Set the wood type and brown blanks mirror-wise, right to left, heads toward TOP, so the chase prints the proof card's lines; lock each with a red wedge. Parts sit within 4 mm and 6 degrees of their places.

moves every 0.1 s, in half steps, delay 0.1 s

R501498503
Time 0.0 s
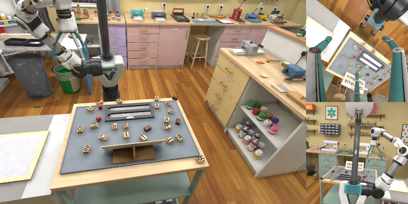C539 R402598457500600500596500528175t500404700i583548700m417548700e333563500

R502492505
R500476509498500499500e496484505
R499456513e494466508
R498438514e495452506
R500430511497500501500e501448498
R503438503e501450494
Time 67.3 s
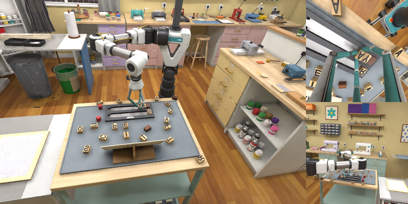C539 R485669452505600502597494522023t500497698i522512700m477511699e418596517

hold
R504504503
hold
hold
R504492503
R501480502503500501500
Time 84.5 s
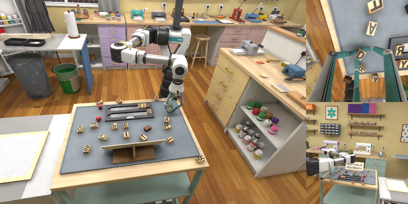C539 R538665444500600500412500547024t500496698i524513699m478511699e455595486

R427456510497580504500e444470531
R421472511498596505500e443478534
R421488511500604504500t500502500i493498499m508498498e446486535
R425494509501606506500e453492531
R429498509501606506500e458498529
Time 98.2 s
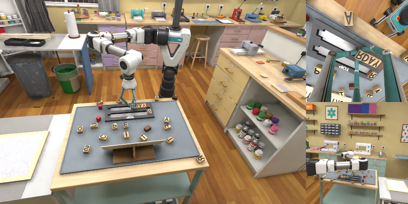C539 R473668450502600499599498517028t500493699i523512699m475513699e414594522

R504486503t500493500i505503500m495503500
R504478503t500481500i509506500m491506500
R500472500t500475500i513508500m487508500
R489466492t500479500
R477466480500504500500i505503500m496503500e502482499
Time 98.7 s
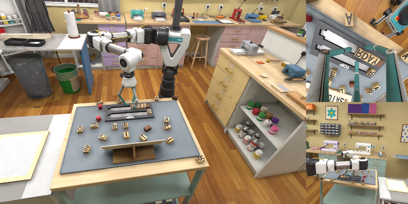C539 R473664450502600499599498517066t500467699i536520699m462521699e414593522

R456472463500518500500i499500500m501500500
R439480447500536500500i497499500m503499500
R427490439501558502500i496498500m504498500
R424494434501574502500i496498500m504498500
R425496436501584502500m504498500
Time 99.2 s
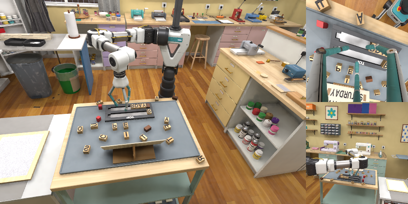C539 R460660438502600499599498485064t500464699i533519699m465520699e416591520

R427496439499588503500m504498500
R428498441499590503500e518494474
R430498440499590503500
R429496439501590502500
R429498439501586502500
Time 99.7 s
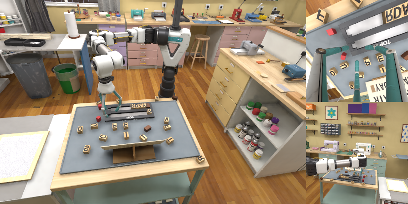C539 R443660424501600500567499426060t500464699i532519699m468518699e420590514

R427502439501578502500
R430506442499566503500
R444512451499546503500
R459518464499526503500
R478516482498512501500
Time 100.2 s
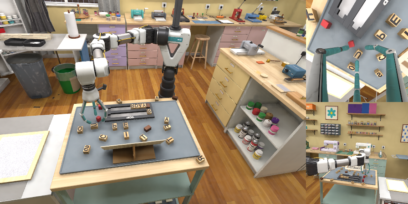C539 R429663411501600501527501404060t500464699i532519699m468518699e429592504

hold
hold
hold
hold
R503516501t500502500i498498500m502499500
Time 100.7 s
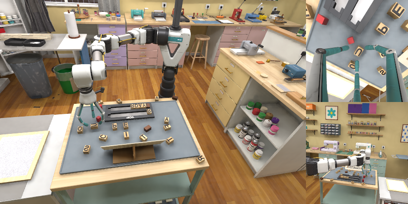C539 R427664410500600500525500403060t500464699i532519699m468518699e430592504

R500532500t500504500i496497500m504498500
R500536500m504498500e507514492
R503522501t500504500i496498500m504498500
R504508503t500504500i496498500m504498500
Ri496498500m504498500
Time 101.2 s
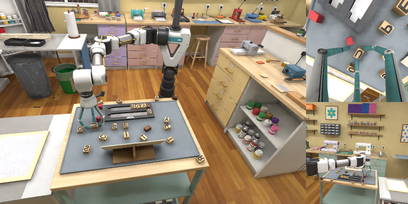C539 R427670410500600500525500403049t500470699i527515700m473516699e430594503

Rt500504500i496498500m504498500
Rt500504500i496498500m504498500
Ri496498500m504497500
Rt500504501i499500500m499500500
Rt500504501i500501500
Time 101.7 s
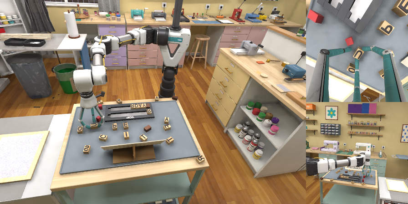C539 R427670410500600500525500403039t500475699i523513700m477513700e430594503

Rt500504501i500501500
Rt500506500
Rt500506500
Rt500506500
Rt500506500
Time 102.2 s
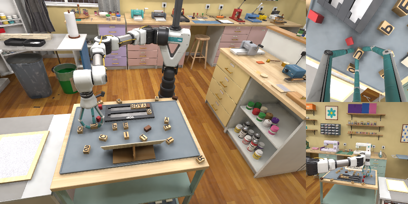C539 R427670410500600500525500403035t500484700i524514700m475514699e430594503

Rt500506500
Rt500506500
Rt500506500
Rt500506500
Rt500503499i499499499
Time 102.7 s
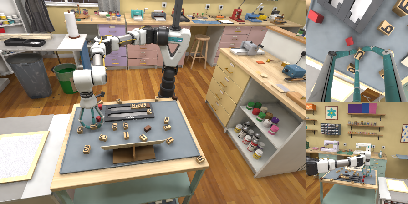C539 R427670410500600500525500403029t500494700i523514700m475514699e430594503

Rt500504498i493496498m506497499
Rt500504497i492495497m508496498
R504492503t500504498i492495498
R508472507i493496499
R513450514500496500500i493497499
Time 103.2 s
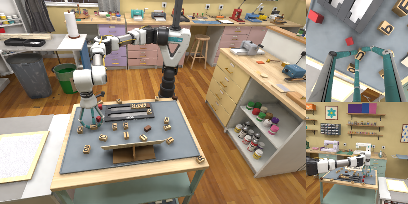C539 R427669410500600500525500403025t500496698i522512699m477513699e430594503

R533434533499474498500
R554436552500448496500
R570456569502422495500
R575474575503408492500e466490540
R578490576505400491500
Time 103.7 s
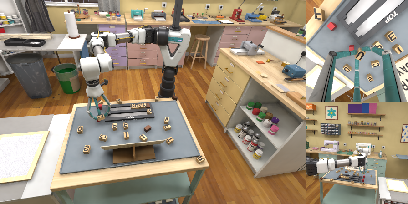C539 R439659421503600501562499421025t500496698i522512699m477513699e422590512

R577496574507398492500
R579498573508398494500
R581498572508398494500
R583500576508404494500e492502511
R582502574509416496500
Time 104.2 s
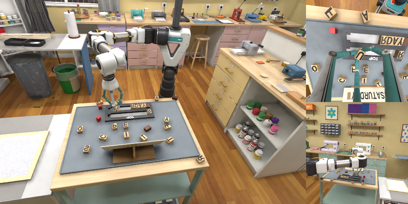C539 R456658438504600509599497488025t500496698i522512699m477513699e418590517

R568510565507440497500
R554516549504464498500
R532514531502484499500t500503500i492498498m506496499
hold
hold
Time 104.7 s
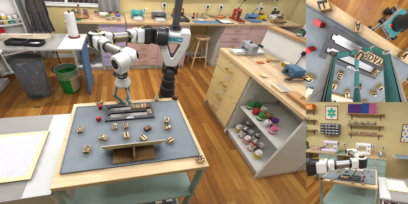C539 R466661448502599512599496517025t500496699i521513699m476512699e417591518

R503498501502500499500
hold
Ri493496498m508498498
hold
hold
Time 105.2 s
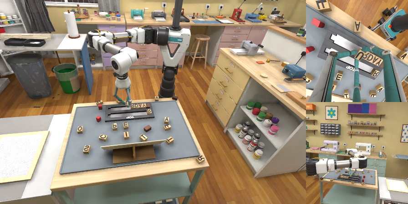C539 R466661448502599513598496517024t500496699i521512699m476513699e417591518

hold
hold
R502510504498494501500
R503522505497490504500
R503528507497490504500
R506524504
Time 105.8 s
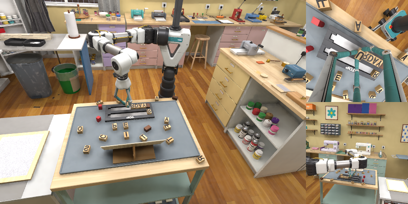C539 R466664448501599512598497520024t500496699i521512699m476513699e417593518

R507514501
R508506498497500499500
R508504503490500498500
R509508509483500497500
R506510513481500498500
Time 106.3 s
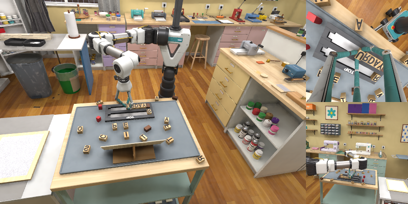C539 R467667448501600509597497522024t500496699i521512699m477513699e416594520

R505508511483500497500
hold
hold
R504500503
hold
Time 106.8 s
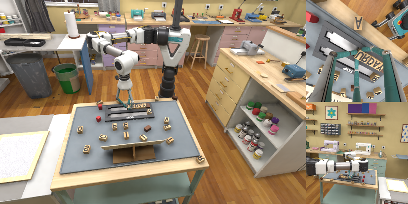C539 R468669449502600500597498522024t500496699i521512699m476512699e413595524

hold
Rt500502499i495498499m506499499
R502498504t500501500i498499500m502500500
R502496504t500499500i501500500m499500500
Rt500499500i501501500m499501500
R501492502t500498500i502501500m499501500
R503486501t500497500i502502500m499502500
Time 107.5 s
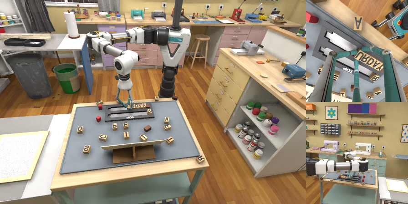C539 R468669449502600500597498522027t500494699i522512699m474513699e413595524

R503478501t500492500i505503500m496504500
R504470500t500482500i510506500m491506500e499484503
R510466489t500476500i513507500m488508500
R518464472500504500500i508505500m492505500
R530470450500526500500i503502500m498502500
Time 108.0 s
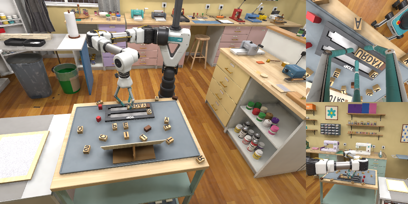C539 R468663448502600500597498522060t500472700i534519699m464520700e414592522

R537478434499552498500i498499500m502499500
R541488427498576496500i497498500m504498500
R542494429498592496500i496498500m504498500e542494444
R540498435498600496500i496498500m504498500
R537496438497602495500i496498500m504498500
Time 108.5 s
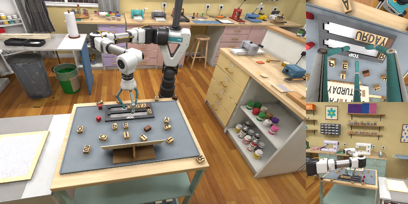C539 R476661433504600498596496474060t500467699i532518699m466519700e424591510

R534496442496602495500m504498500
R533496444496604495500e533498467
R536498445496604495500e537498462
R536496445495604498500e540496463
R536498445495604498500e544500462
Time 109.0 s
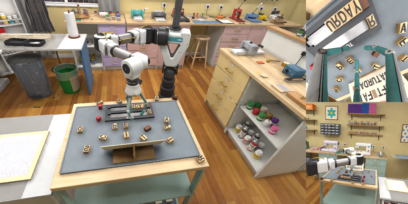C539 R484660419504600493549492413054t500467699i529517699m470517700e432590501

R537496443493604499500e551498458
R538498440493604499500e560496454
R541498436494600501500
R543502431494594501500
R543508431495582503500
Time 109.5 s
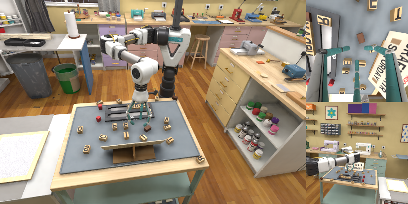C539 R491660405497599489473489404054t500467699i529517699m471517700e447589490

R539520442495556503500
R528526456496530502500
R515520475498512501500
R506510490
hold
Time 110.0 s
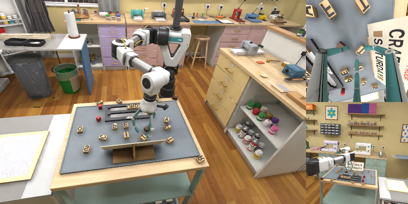C539 R497665394492599489443487419054t500467699i529517699m471517700e460592484

hold
hold
R504514500
R505530497t500505499i494497499m506496499
R506534499t500501500i499500500m501499500
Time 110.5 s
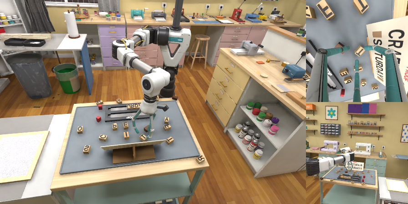C539 R498666394492599489443486419054t500467699i529517699m471517700e460593484

R504522500
R503508501
hold
hold
hold
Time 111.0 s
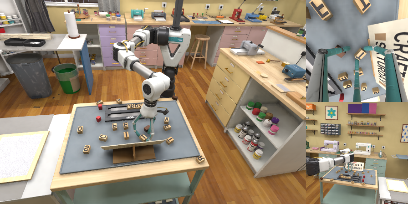C539 R498671394492599489443486419052t500468699i528516699m472516700e460595483

hold
R500496500t500505500i496498500m505498500
R496496495
Rt500505500i497498500m505497500
Rt500505500i497498500m504497500
Rt500505500i497498500m504497500
Rt500505500i501500500m501500500
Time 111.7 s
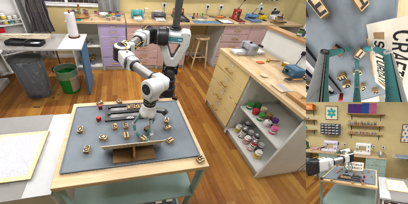C539 R497671393492599489443486419040t500476699i524514699m477513700e461595483

Rt500505500i501501500m500501500
Rt500505500
Rt500505500
Rt500505500
Rt500505500
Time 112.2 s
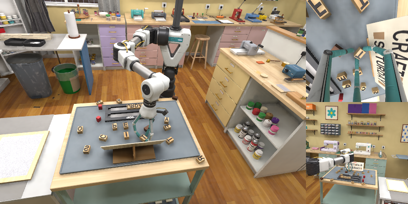C539 R497671393492599489443486419035t500484699i525514699m477513700e461595483

Rt500505500
Rt500505500
Rt500505500
Rt500505500
Rt500505500
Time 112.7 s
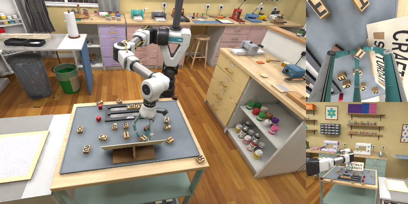C539 R497671393492599489443486419030t500492699i525515699m477513700e461595483

Rt500505500
Rt500503499i495497499m506497498
Rt500504498i491495498m510494497
hold
Rt500504498
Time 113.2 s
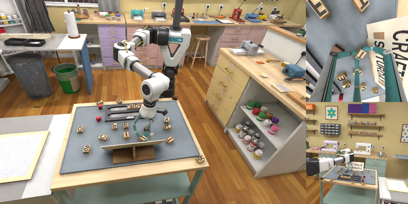C539 R497671393492599489443486419024t500497699i524513699m479511699e461595483

R502494504m508497499
R501474506
R495452513t500503499e486472509
R477434535498488501500m508497498
R460432561498472501500
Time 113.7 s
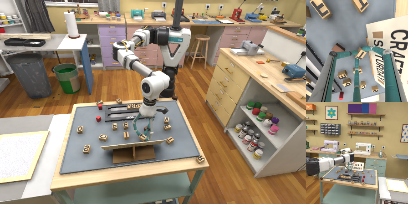C539 R497666394492599489443486419023t500497698i524513699m479511700e457591485

R447450579499444498500
R442472583498420496500
R443490580499404494500e394508575
R448496573499398494500e407512575
R452496567499394494500e425510566
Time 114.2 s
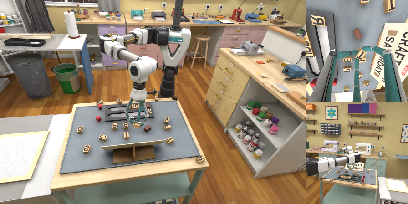C539 R485658410501599485491485402023t500497698i524513699m479511700e433590501

R455498563500392496500e440512560
R457498563502392495500e452512552
R458498560502392495500e462510542
R458498560504392494500
R457498558505392496500
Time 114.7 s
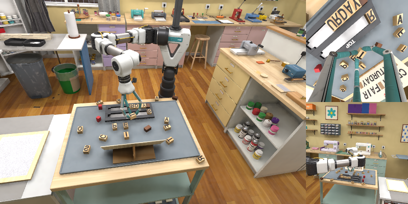C539 R475658424516598492565483426023t500497698i524513699m479511700e421592513

R456498561505394496500
R455498563505396497500
R453500569505402497500e482502526
R454504571505410497500
R460514561504434500500
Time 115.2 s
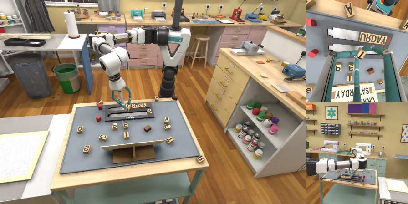C539 R465659439518598510598482494023t500497698i524513699m479511700e417593518

R470520550503460501500
R483518530501482502500t500502499m509497497
hold
hold
hold
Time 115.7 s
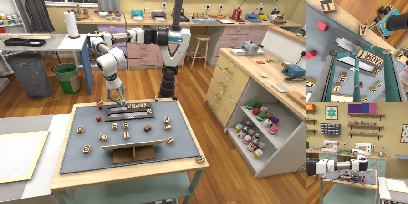C539 R459662447515598515597482518023t500497698i524513699m479511699e414595522

hold
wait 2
R504512498502500499500
R507524497
R510530498
R509522500
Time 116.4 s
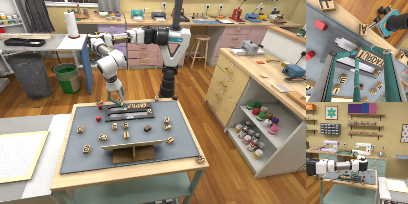C539 R460666446516597516597481518023t500497698i524513699m479511699e415596521

R509512500
R509506500498500501500
R510506502491500500500
R508508507483500497500
R505506511480500496500t500503500i491497498m507498498
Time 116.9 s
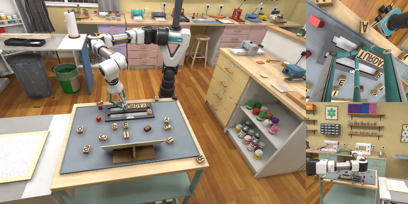C539 R461669446516598512597482519023t500496698i525512699m480511699e414598523

R504506509483500497500
R505504506490500498500
hold
hold
R504500503500500500500
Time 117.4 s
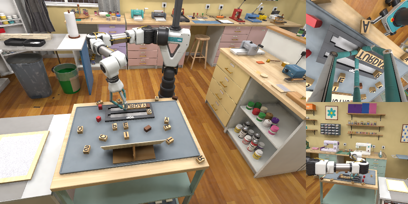C539 R461669447518598504596482520023t500496699i524512699m480511699e411598528

hold
hold
Rt500502499i493498499m505499499
R504498503t500501500i498499500m502499500
Rt500499500i501500500m499500500
R503496501t500499500i501501500m499501500
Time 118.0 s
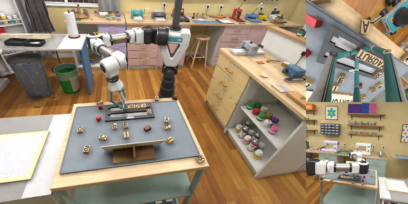C539 R461669447518598504596482520025t500496699i525512699m479511699e411598528

R503492501t500498500i502501500m498501500
R503488501t500497500i502502500m498502500
R503478501t500492500i504503500m495503500
R502470504t500482500i509506500m491506500
R497462512t500475500i513508500m487509500e494484512
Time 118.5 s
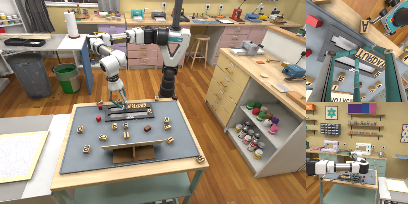C539 R462666447518598504596482520040t500486699i530516699m473514699e411597528

R489460528499496503500t500478500i511508500m488508500
R478466548497478508500i506505500m493504501
R474478566494456516500i500501500m499501501
R470492572491438522500i498499500m502499500
R473506568489432523500i497498500m504498500
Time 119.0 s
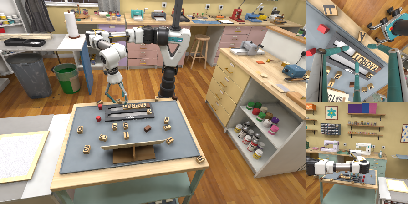C539 R456661457509600503591490541070t500464699i540523699m463521700e407595536

R478522557491446518500i496498500m504498500
R484532541494468512500i496498500m504498500
R492524521498486505500i496498500m503498500
R498512510i496497500
Ri496498500
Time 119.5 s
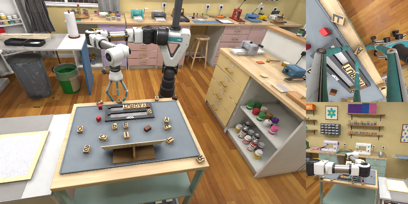C539 R452666465500600500578500563062t500464699i534520699m468518700e405597543

hold
hold
R503516501t500503500i498499500m503499500
R504532503500498500500t500505500i496497500m504498500
R504536503t500505500i496497500m504497500
R503522501t500505500i496497500m504497500
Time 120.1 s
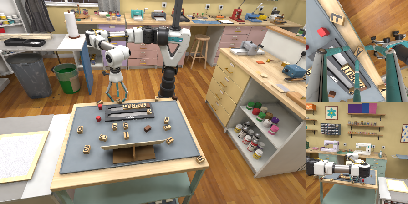C539 R452670465500600500577500564054t500467699i529517700m471517700e405598543

R501508502t500505500i496498500m504497500
Rt500505500i495498500m504497500
Rt500505500i495498500m504497500
Rt500505500i496497500
Rt500505500i496497500
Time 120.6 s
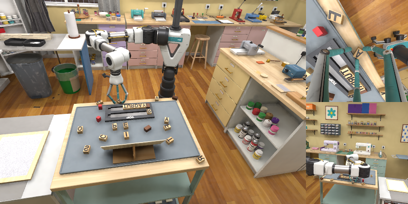C539 R452671465501600500577500564042t500475699i523514700m473515699e404599544

Rt500505500i500499500m504498500
R501502502t500505500m504498500
Rt500505500i500501500m500501500
Rt500505500
Rt500505500
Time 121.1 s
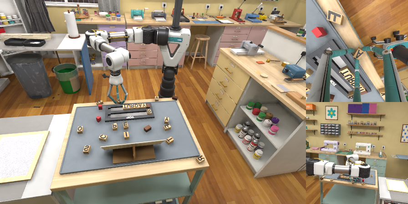C539 R452672465500600500577500564035t500483699i523512700m476514699e404599544

Rt500505500m499500500
Rt500505500
Rt500505500
Rt500505500
Rt500501500i498499499m501499500
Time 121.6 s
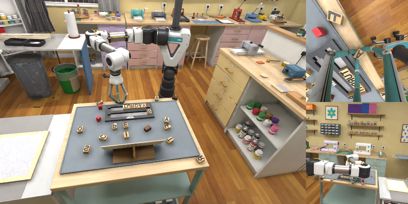C539 R452672465500600500577500564030t500491700i523513700m475515699e404599544

Rt500503498i493496498m505496499
hold
Rt500503499m506496499
Ri494497499
R503494501m506497499
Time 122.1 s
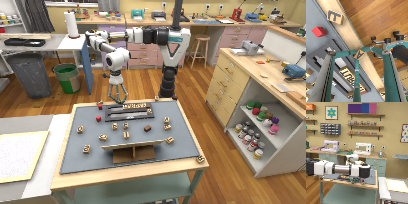C539 R452672465500600500577500564027t500493699i522512699m476513699e404599543

R502474499
R504452494501504502500t500503499e504480489
R506432475505526502500
R511428453512550503500
R513446430517568503500
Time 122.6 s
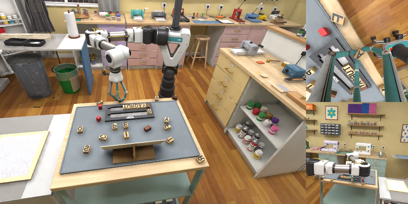C539 R452664462500600502582499557027t500493699i522512700m476513700e406595538

R514472418519572502500
R513500425514556502500
R511516439509536500500
R506516466
hold
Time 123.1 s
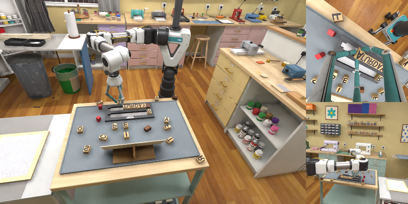C539 R455661447502599513598496518027t500493699i522512700m476513700e415594521

R502500499
R504496503498500501500
R503498501
hold
hold
